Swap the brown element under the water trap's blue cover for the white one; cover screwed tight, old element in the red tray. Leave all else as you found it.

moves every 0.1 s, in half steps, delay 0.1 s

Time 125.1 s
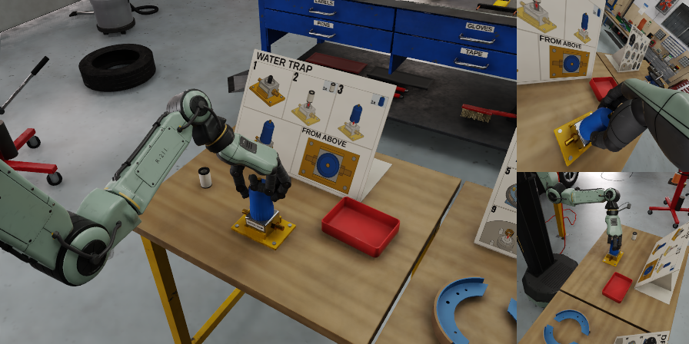C539 R490679450500600499600500509046t521524649i531589650m508589650r487549574e417638369

R500500500502432500500r500501497
R500498500502436500500
R500498500502438500500r500501497
R500498500502440500500
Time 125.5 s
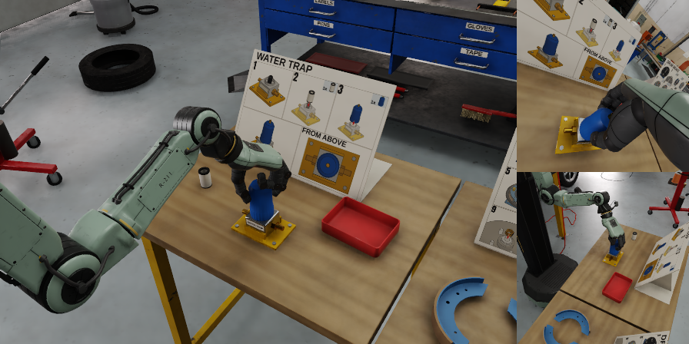C539 R490678450500600499583500556046t520524649i531589650m508589650r487550571e417640362

R500498500502440500500r500501497
R500498500500438502500
R500498500500438502500
R500498500500438500500
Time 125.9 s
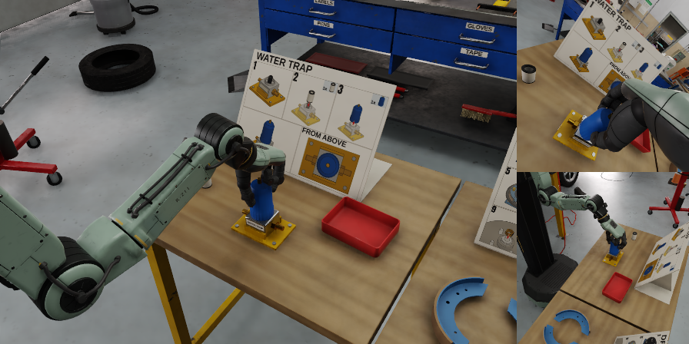C539 R490678450500600499549501587046t520524649i531588650m508589650r487551568e421639362

R500498500500436500500
R500498500500432502500
R500500500500428502500
R500500500500424500500
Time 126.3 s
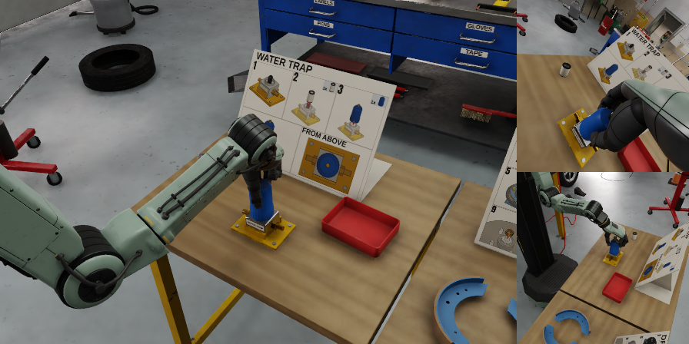C539 R490678450500600500500500600046t520524649i531588650m508588650r487551568e431635367

R500498500500420500500
R500498502500418502500
R500498502500416502500
R498498500498414502500
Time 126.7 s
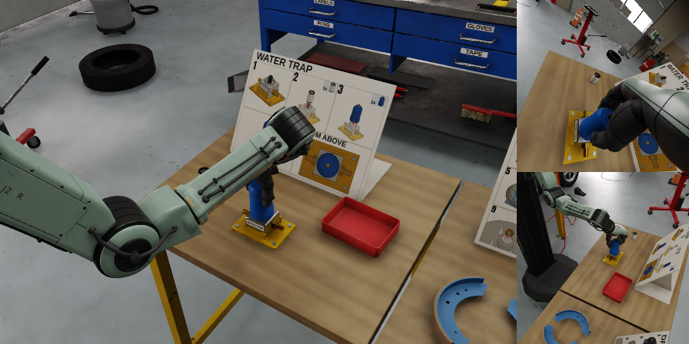C539 R490678450501600500443500582046t520523649i531588650m508588650r487551568e445626377

R498498500498416500500t499516497i500493499m500493498r500501500
R498498502498442500500t500507499i500497500m500497499
R498498500498476500500t500499500i500501500m500501500r500499500
Rr500499500
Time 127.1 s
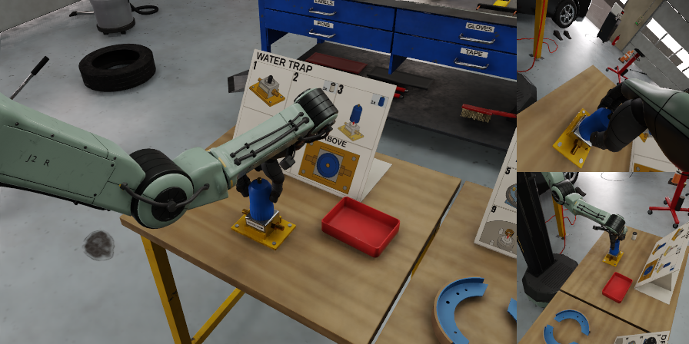C539 R490678450500600500410500544047t521523649i531588650m508588650r487551568e454616386

Rm500501500
R500500500500500500500t499500500i500501500m500501500
Rt500499500i500503500m500503500
Rt500495500i500505500m500505500r500499502
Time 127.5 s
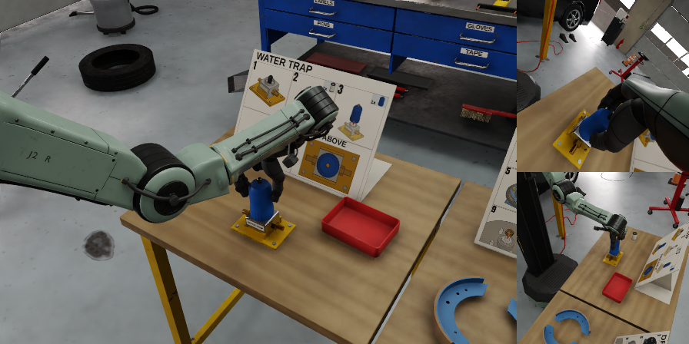C539 R490678450500600500410500543051t520520649i531590650m508590650r487550568e454616386

Rr500499506
R498500500500504500500t499497500r500498509
R498500500500518500500t499500500
R500502500498536500500r500500506
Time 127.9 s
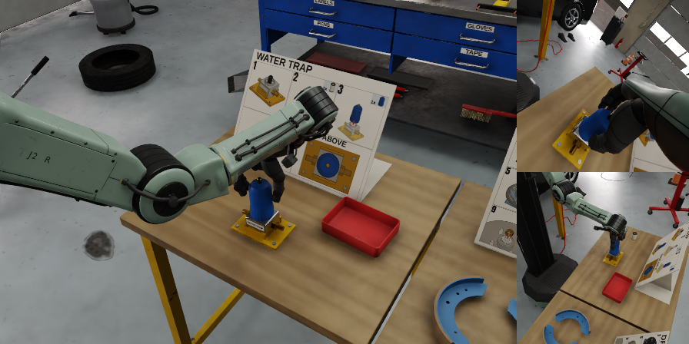C539 R490678450500600500412500548059t520516649i531594650m508595650r487548576e453618385

R500502498500560500500
R500500498500576500500
R500500498500582500500r500500501
R500500500502582500500
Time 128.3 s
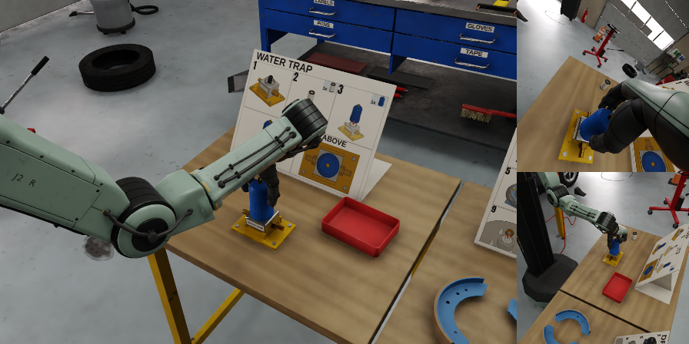C539 R490678450500600499449501586058t519517649i531594650m508595650r487549579e443628375

R498502500502582500500
R498502500500580498500
R500500500500574498500
R500500500502570498500
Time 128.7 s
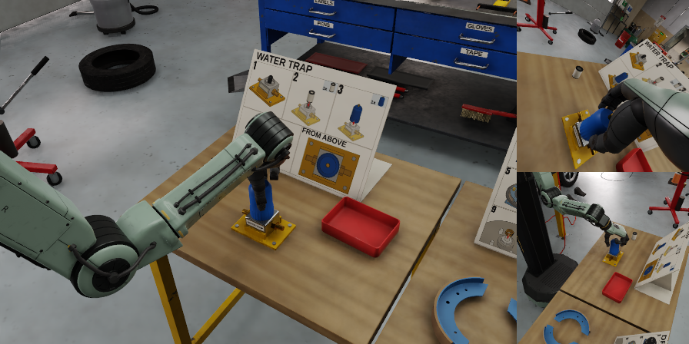C539 R490678450499600499506501600058t519517649i531594650m508595650r487549579e429636366

R500500500502566498500
R500500500500564498500
R500500500500564498500
R498502500500562498500
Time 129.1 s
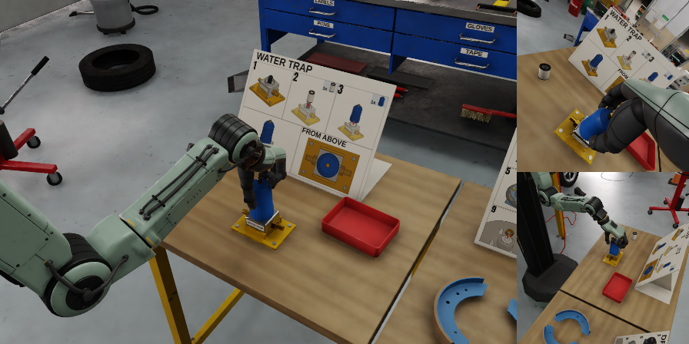C539 R490678450499600500553500585058t519517649i531594650m508595650r487549579e420639361

R498502500498562498500
R500500502498562498500
R500500502500560498500
R500502500500562500500
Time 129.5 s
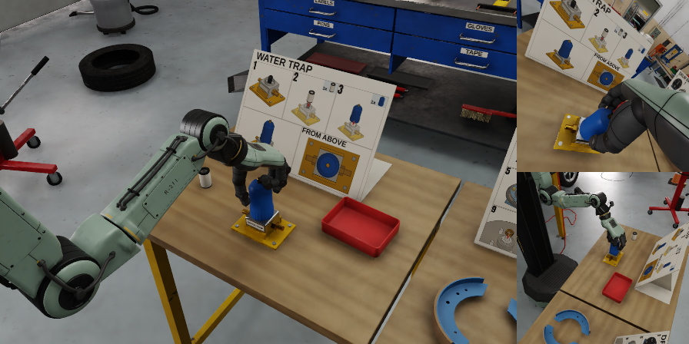C539 R490678450500600501586500551058t519517649i531594650m508595650r487549579e416639363

R500502500498564500500
R500500500498566500500
R500500502498570500500
R500500502498576500500
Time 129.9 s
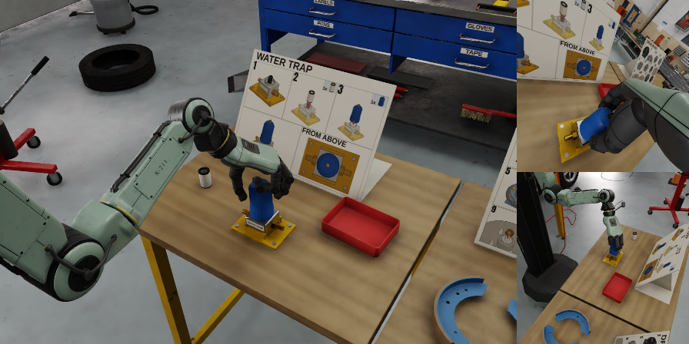C539 R490678450499600501600501502058t519517649i531594650m508595650r487549579e418637371

R500500502496578500500
R500500500496580500500
R500498500498570500500t500503500i500497500m500497500
R500498500498540500500t500507500i500494500m500494500
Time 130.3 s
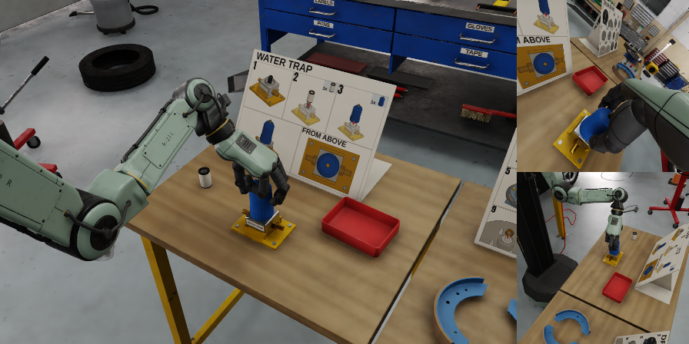C539 R490678450500600501585500447057t519517649i531594650m508594650r487549579e423631385

Rt500510500i500491500m500491500
Rt500510500i500495500m500495500
R498498500498484500500t500502499i499500500m500499499
R498500500498450500500t500508498i499497499m500497498r500500498
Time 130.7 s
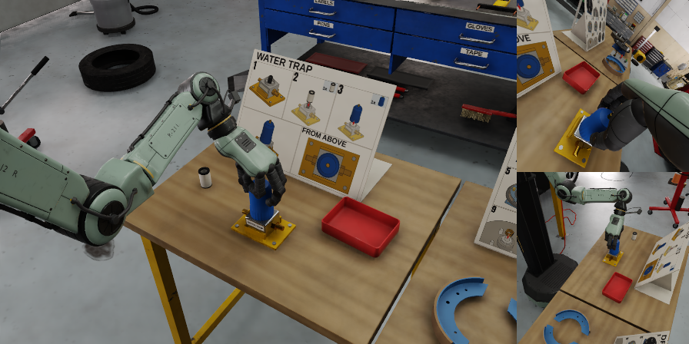C539 R490678450500600500584500446048t520522650i531590650m508590650r487549579e423630386

R500500500500426502500t501515497i499493499m500493498r500500496
R500498498502420500500t501518497i499490499m500491498
R500498498502420500500r500500496
R500498500502426500500t500518497i499490499m500491498r500500497
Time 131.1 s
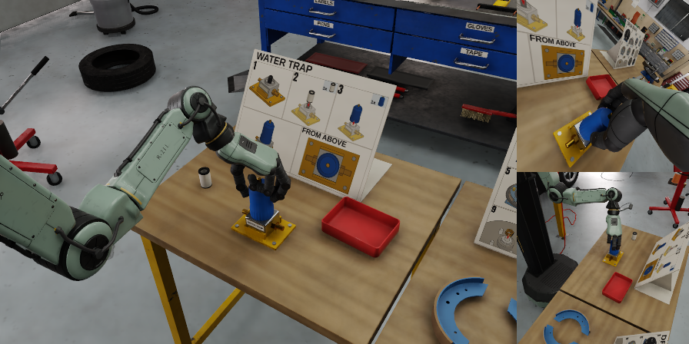C539 R490678450500600499600500502047t521524649i531589650m508589650r487549575e418637372

R500500500502430500500i499490498r500500497
R500498500502432500500r500501497
R500498500502436500500
R500498500502440500500r500501497
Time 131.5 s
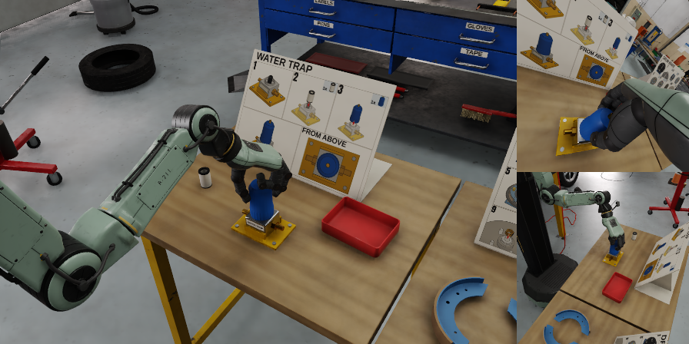C539 R490678450500600499586500551046t520523649i531589650m508589650r487550571e416639363

R500498500502440500500
R500498500500438500500t500518496r500501497
R500498500500438500500
R500498500500438502500
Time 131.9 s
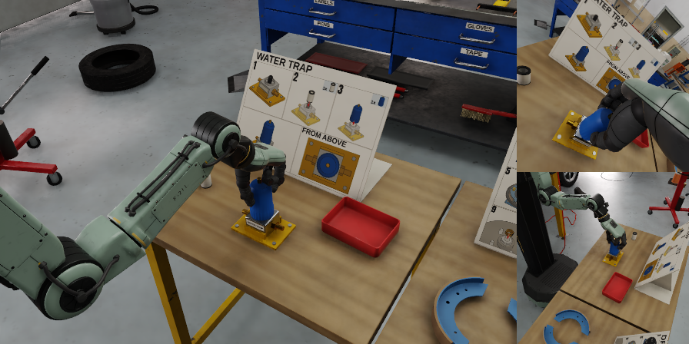C539 R490678450501600499554500584046t520523649i531589650m508588650r487551568e419639361

R500498500500438502500
R500498500500436500500
R498498500500432500500
R500498500500428502500
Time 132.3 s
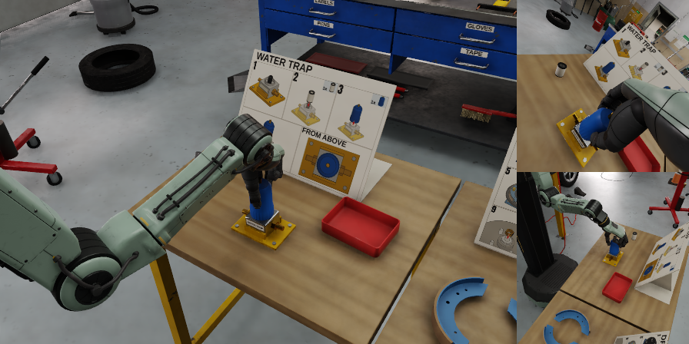C539 R490678450501600500507500600046t519523649i530588650m508588650r487551568e428637365

R500498500500424502500
R500498500500422502500
R500498500500418502500
R500498500498416500500
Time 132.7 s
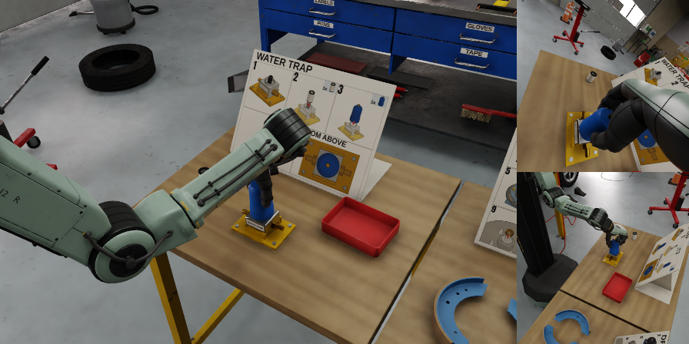C539 R490678450500600501449500586046t519523649i530588650m508588650r487551568e442629374

R498498502498414500500
R498498502498416500500t500516497i500492499m500493498r500501499
R498498500498442500500t500507499i500497499m500497499r500501500
R498498500498476500500t499500500i500501500m500501500r500499500
